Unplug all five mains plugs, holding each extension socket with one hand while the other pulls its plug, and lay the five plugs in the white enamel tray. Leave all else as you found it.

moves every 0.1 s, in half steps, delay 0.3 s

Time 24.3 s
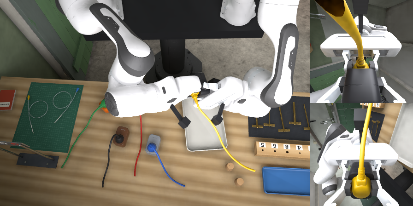C566 R513694344582547532450586502033e416666434 L515695347414449505551414499049e582651437

hold
R465486478
hold
hold
R463484478
hold
R463484478
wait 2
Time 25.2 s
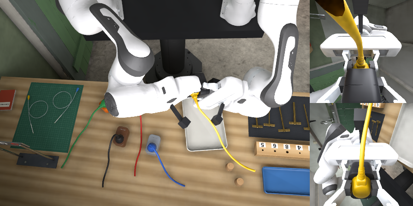C566 R512694343582547532450586502033e416666434 L515695347414449505551414499049e582651437

R500500500500500500500 L500500500500500500500
hold
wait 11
R488494497
R476488491
R467484488 L502500500
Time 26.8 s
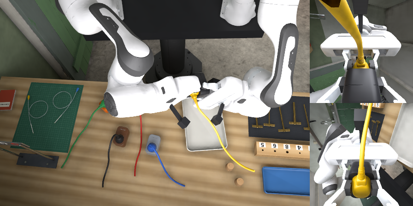C566 R512694343582547532450586502033e416666434 L515695347414449505551414499049e582651437

R465484486
R465486484
R465486482
hold
hold
